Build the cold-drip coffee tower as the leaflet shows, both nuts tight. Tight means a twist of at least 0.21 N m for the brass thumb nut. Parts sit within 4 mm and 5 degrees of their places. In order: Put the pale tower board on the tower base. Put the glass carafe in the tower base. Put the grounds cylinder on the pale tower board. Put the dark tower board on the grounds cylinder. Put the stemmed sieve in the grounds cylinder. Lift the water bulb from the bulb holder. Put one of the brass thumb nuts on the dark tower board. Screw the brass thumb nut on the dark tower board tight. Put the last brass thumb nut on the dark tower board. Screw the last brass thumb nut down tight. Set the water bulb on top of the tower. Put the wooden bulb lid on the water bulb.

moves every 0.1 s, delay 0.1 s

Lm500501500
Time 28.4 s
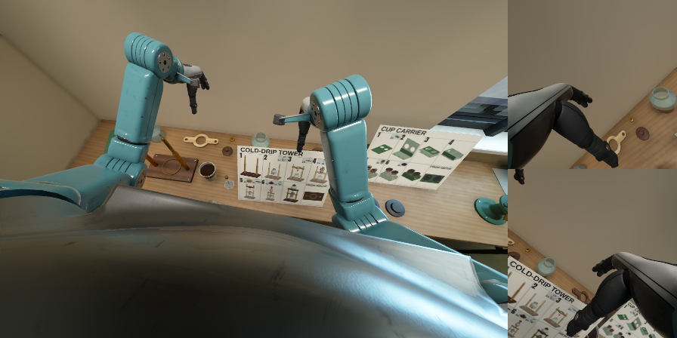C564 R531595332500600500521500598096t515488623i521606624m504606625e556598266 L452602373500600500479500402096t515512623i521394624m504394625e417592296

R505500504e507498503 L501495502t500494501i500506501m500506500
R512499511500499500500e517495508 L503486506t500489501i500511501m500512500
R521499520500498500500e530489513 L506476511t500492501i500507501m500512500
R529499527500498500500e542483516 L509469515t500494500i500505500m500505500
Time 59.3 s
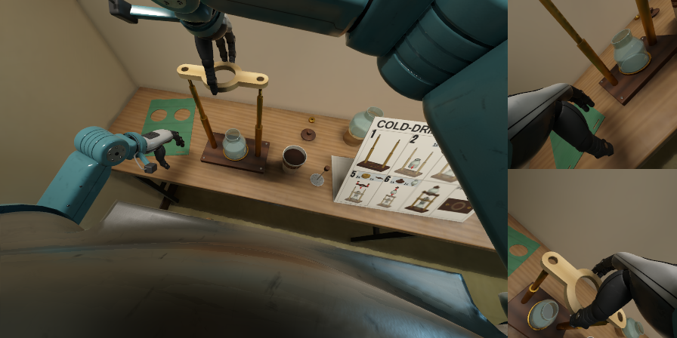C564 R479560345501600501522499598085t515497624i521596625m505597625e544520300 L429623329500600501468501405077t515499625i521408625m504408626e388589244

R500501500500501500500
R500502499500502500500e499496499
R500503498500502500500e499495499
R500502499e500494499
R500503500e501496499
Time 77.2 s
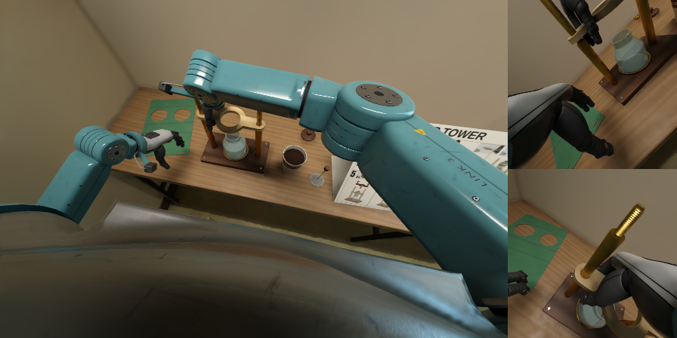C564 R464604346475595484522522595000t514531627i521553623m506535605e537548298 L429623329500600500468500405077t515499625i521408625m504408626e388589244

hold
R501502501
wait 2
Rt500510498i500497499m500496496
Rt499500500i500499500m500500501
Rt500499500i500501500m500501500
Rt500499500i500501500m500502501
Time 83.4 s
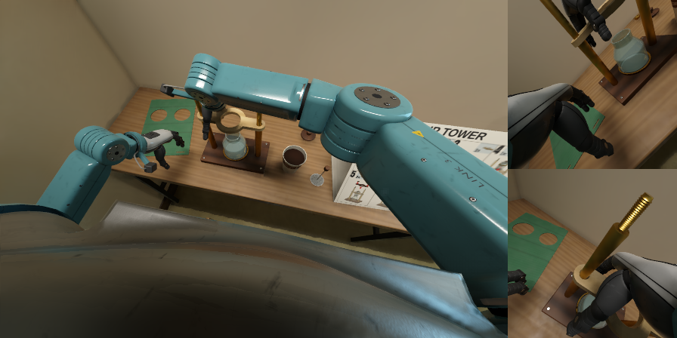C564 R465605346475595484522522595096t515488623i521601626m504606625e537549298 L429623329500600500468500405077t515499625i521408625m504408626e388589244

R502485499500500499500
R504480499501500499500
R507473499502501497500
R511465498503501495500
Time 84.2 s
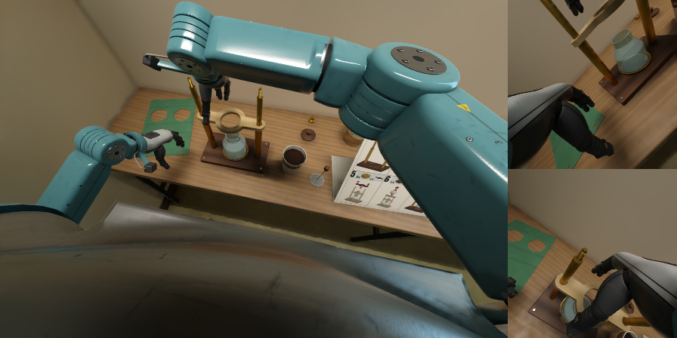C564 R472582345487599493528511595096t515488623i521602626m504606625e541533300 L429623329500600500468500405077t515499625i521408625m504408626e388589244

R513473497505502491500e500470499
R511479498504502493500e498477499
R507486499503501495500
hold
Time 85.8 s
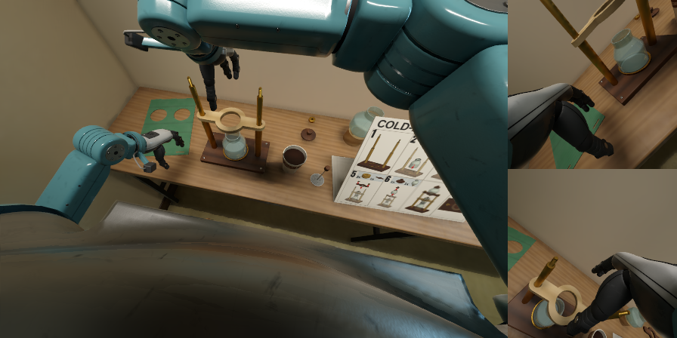C564 R479570344500600501531499595096t515488623i521602625m504606625e542523300 L429622329500600500468500405077t515499625i521408625m504408626e388589244

R515496497
R523493496e524492502
R528492495499501500500e528484500
R526492495e526485499
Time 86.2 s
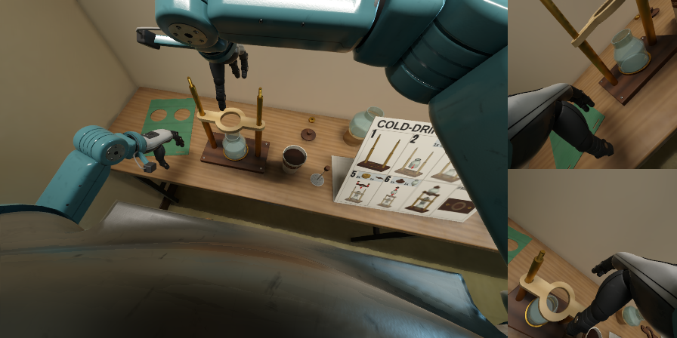C564 R487568342500600501532499595096t515488623i521602625m504606625e551520301 L429623329500600500468500405077t515499625i521408625m504408626e388589244

R521494496
R516495497
R512496498
R507498499
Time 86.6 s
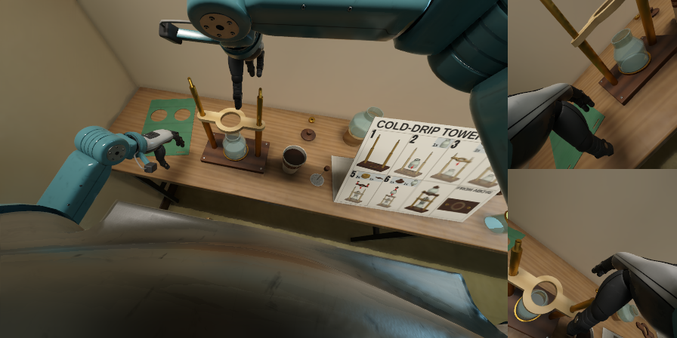C564 R495566341500600500532500595096t515488623i521602625m504606625e558518300 L429623329500600500468500405077t515499625i521408625m504408626e388589244

hold
hold
R499500499
hold
hold
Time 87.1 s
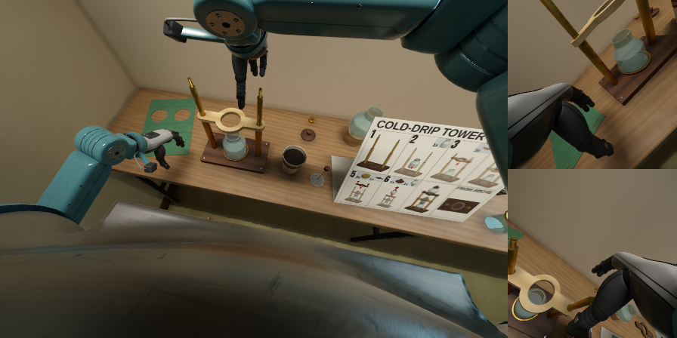C564 R495566341500600500532500595096t515488623i521602625m504606625e559518300 L429623329500600500468500405077t515499625i521408625m504408626e388589244

B500498501
B499493502
B498486503
B497479505
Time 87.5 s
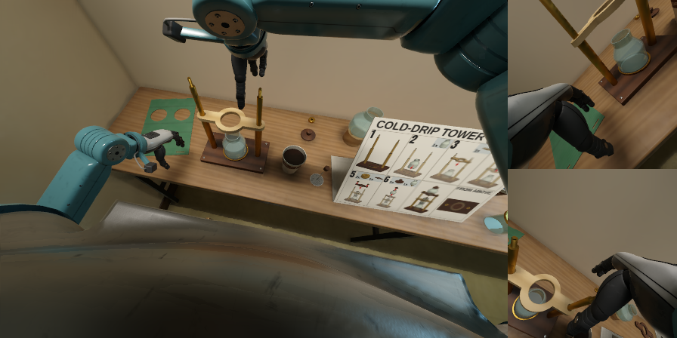C564 R495566341500600500532500595096t515488623i521602625m504606625e560518300 L429623329500600500468500405077t515499625i521408625m504408626e389589243

B497472506
B496466508
B495460509
B495455511
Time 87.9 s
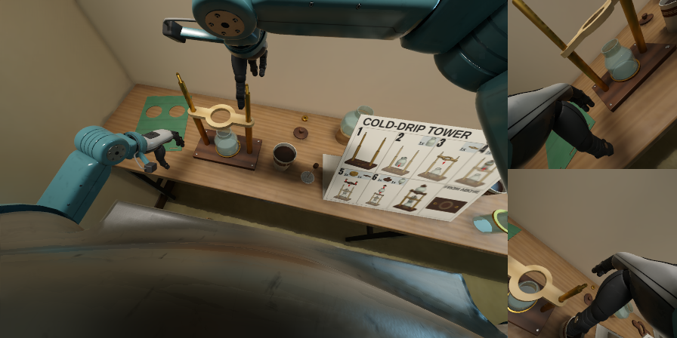C564 R495566341500600500532500595096t515488623i521602625m504606625e561518300 L429623329500600500468500405077t515499625i521408625m504408626e390589243

B494450512
R501500501 B494445513
B493440514
B493437515
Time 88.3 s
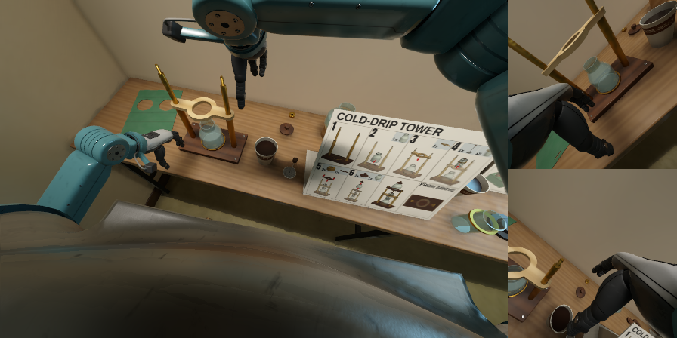C564 R495566341500600500532500595096t515488623i521603625m504606625e562518299 L429623329500600500468500405077t515499625i521408625m504408626e391589242

B492434515
B492432515
B492431516
B493430517
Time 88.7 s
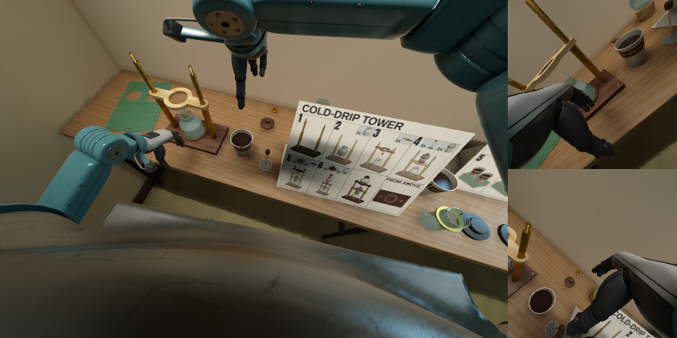C564 R495565341500600500532500595096t515488623i521603625m504606625e562518300 L429623329500600500468500405077t515499625i521408625m504408626e391589242

B493429517
B492429517
B492431516
B492433515
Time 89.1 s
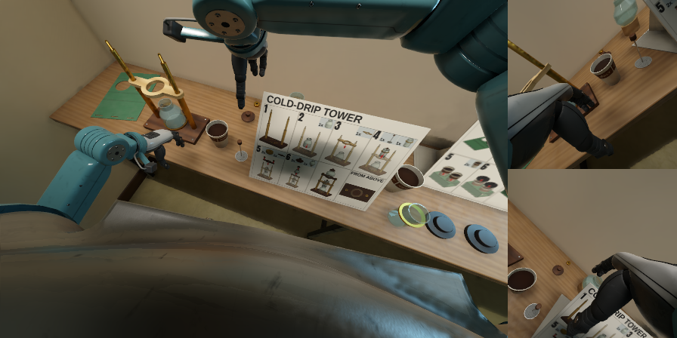C564 R495566341500600500532500595096t515488623i521603625m504606625e562518299 L429623329500600500468500405077t515499625i521408625m504408626e391589242

B493435515
B493438515
B493442514
B494446513
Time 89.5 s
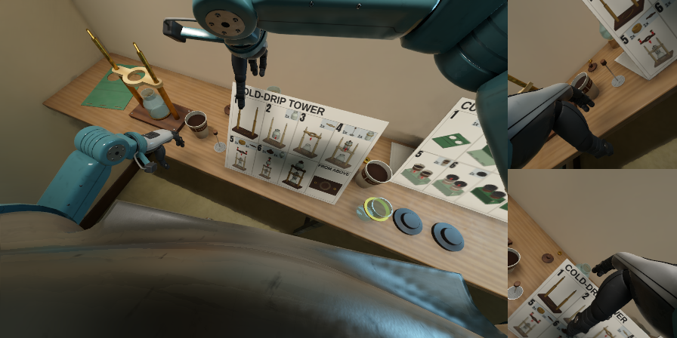C564 R495566341500600500532500595096t515488623i521603625m504606625e561518300 L429623329500600500468500405077t515499625i521408625m504408626e390589242

B494451511
B495456510
B495462509
B496468508
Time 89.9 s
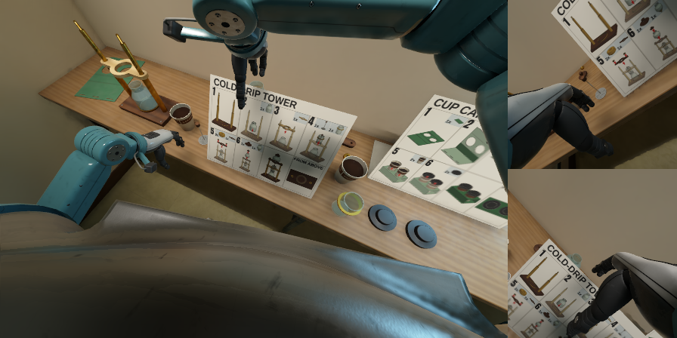C564 R495565341500600500532500595096t515488623i521603625m504606625e560518300 L429623330500600500468500405077t515499625i521408625m504408626e389589243

B497474506
B498481504
B499488503
B499494502
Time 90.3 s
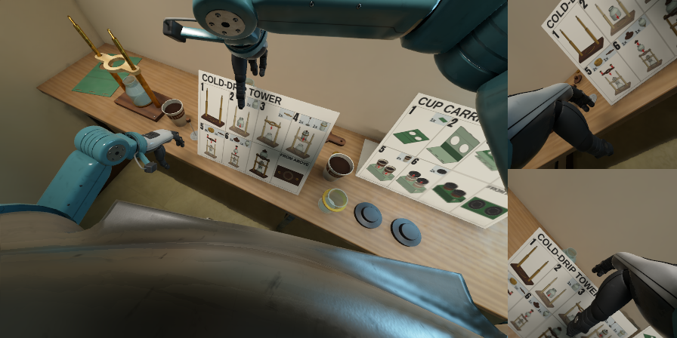C564 R495565341500600500532500595096t515488623i521603625m504606625e559518300 L429623329500600500468500405077t515499625i521408625m504408626e388589244

hold
hold
hold
hold
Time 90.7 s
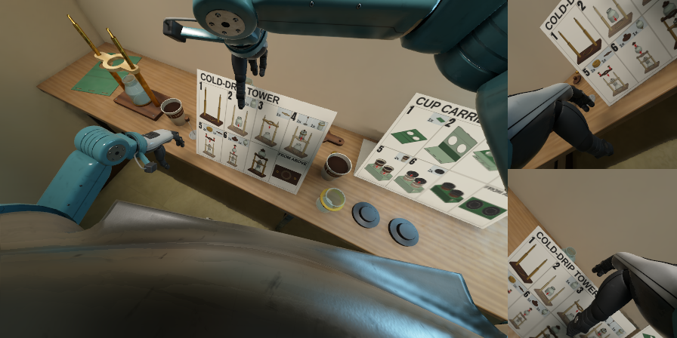C564 R495565341500600500532500595096t515488623i521603625m504606625e559518300 L429623329500600500468500405077t515499625i521408625m504408626e388589244

hold
hold
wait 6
L500489500
L500476500
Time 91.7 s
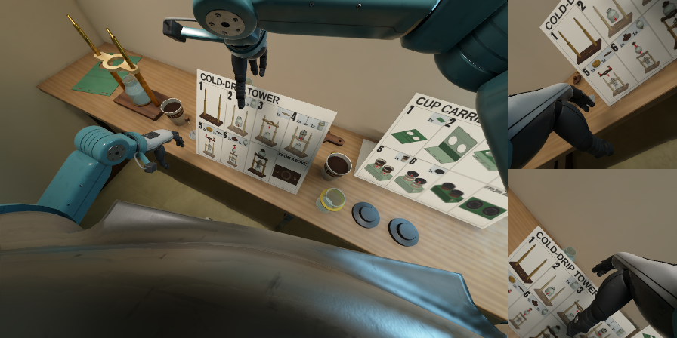C564 R495566341500600500532500595096t515488623i521604625m504606625e559518300 L429623329500600500468500405077t515499625i521408625m504408626e387589244

L500463500
L503456502
L518461506500502500500
L536473508500504500500
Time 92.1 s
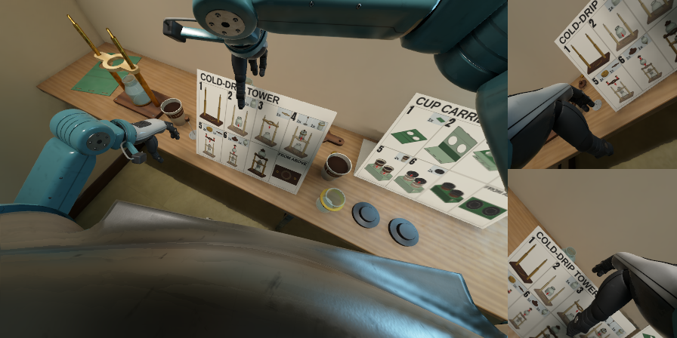C564 R495565341500600500532500595096t515488623i521604625m504606625e559518300 L430607330500600501468501405077t515499625i521408625m504408626e384586254

L548486504499504500500
L554495498500504500500
L556500492500505500500
L556501488500505499500
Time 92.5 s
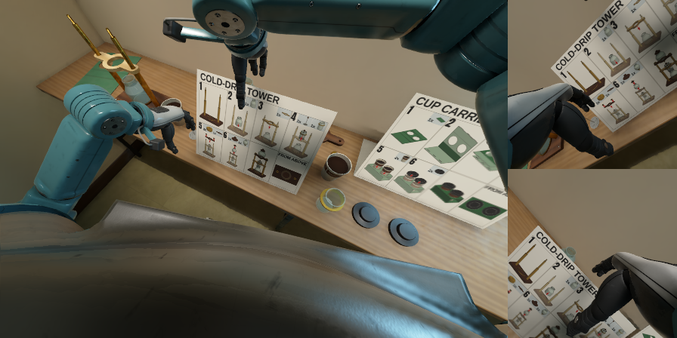C564 R495566341500600500532500595096t515488623i521604625m504606625e559518300 L451602330499600500462500407077t515499625i521408625m504408626e393590271

L555502486500505499500
L555503485500505500500
L555504483500505500500
L554504482500504499500
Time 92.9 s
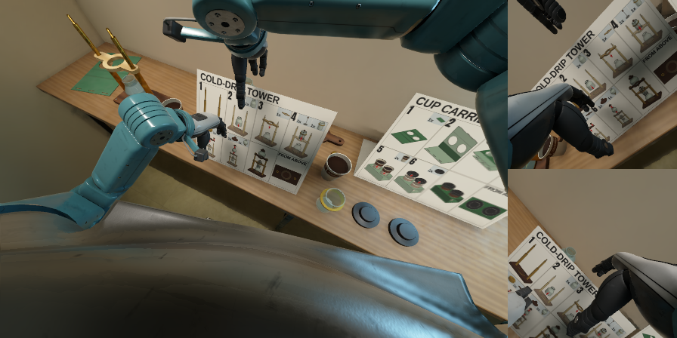C564 R495565341500600500532500595096t515488623i521604625m504606625e559518300 L474603324499600500456500410077t515499625i521408625m504408626e411597280

L553503481500504499500
L553503480500505500500
L553504479499505500500
L553504479499505499500e539499510
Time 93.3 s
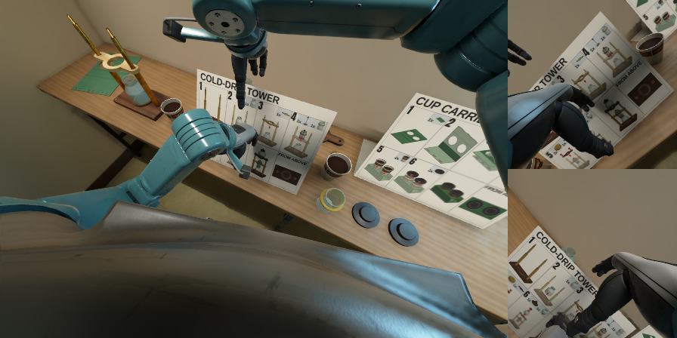C564 R495565341500600500532500595096t515488623i521604625m504606625e559518300 L496604316499600500450500413077t515499625i521408625m504408626e431601283

L553504479500505499500e537496511
L552504479500505500500
L552504478500505500500
L552504477500505499500e538494501
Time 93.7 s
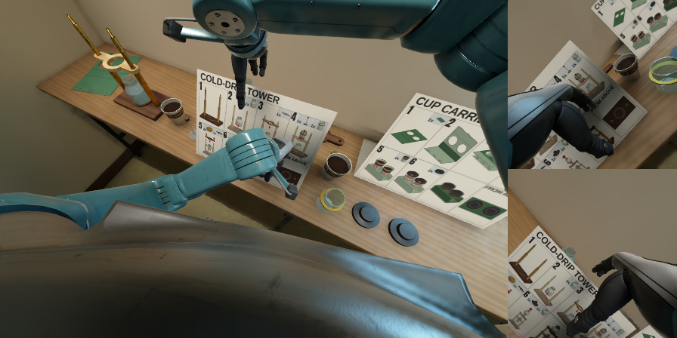C564 R495566341500600500532500595096t515488623i521604625m504606625e559518300 L518606307499600500445499417077t515499625i521408625m504408626e448600285

L552505478500505499500e534486512
L552505478500505499500t500499500e533479519
L552506478500506499500e535475519
L549507478499505499500e535474517
